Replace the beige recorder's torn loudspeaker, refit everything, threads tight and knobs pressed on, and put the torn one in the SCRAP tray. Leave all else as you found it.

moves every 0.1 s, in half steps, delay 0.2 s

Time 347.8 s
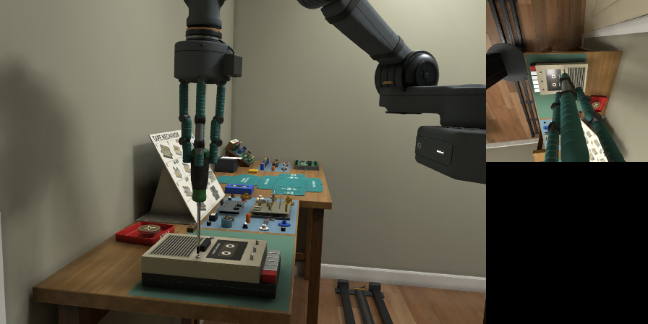C507 R480516432499600500416499445040e534431454

R498502499
R498504499
R498508499
R497512501500508500500
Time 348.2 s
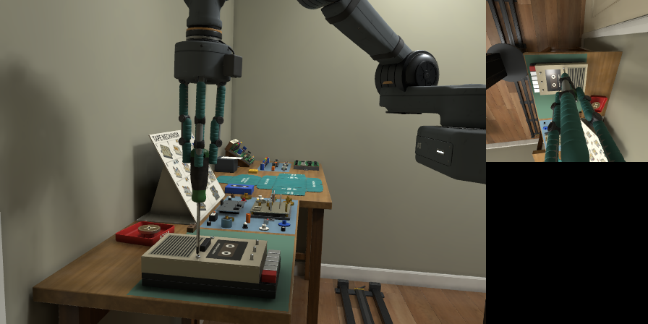C507 R480516432499600500416499445040e534431454

R495508502500548500500
R489504502500592500500
R487504506500614500500
R488504509500618500500e493514502
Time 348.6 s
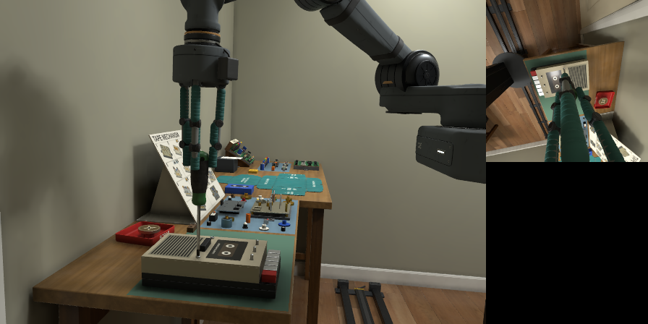C507 R479518432499600500405499468040e533432453

R491504512499618502500e496516505
R495504513499618502500e501518509
R497504514497618501500
R499504515498618499500
